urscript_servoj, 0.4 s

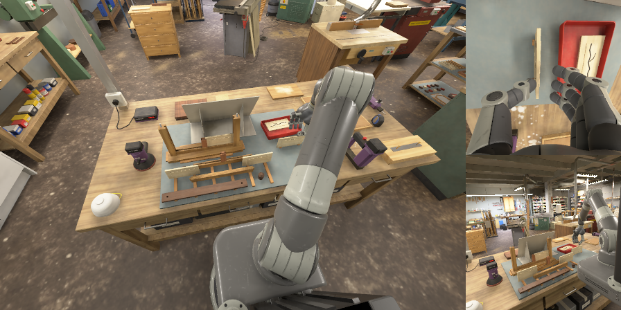R joints 34 48 -1 77 -5 61 -59, 638 -353 139, 14 9 -99, 99 0 14, 28, tips 0 -26 175, 30 25 178, 0 26 178, -30 26 177. Torso joints 866. Base. Head -11 53. Camera 12 142 847, 59 -11 -80, -19 -98 0
servoj([0.6015, 0.8326, -0.0131, 1.3433, -0.0843, 1.0669, -1.0284])
rq_move(208)
set_thumb([0.000, -0.026, 0.175])
set_index([0.030, 0.025, 0.178])
set_middle([0.000, 0.026, 0.178])
set_ring([-0.030, 0.026, 0.177])
set_torso([0.866])
set_base([0.000, 0.000, 0.0000])
set_head([-0.1899, 0.9297])

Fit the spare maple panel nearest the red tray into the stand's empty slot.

servoj([0.5938, 0.8383, -0.0234, 1.3359, -0.1039, 1.0933, -1.0279])
rq_move(203)
set_thumb([0.000, -0.029, 0.177])
set_index([0.030, 0.026, 0.179])
set_ring([-0.030, 0.026, 0.178])
set_base([0.000, 0.000, -0.0003])
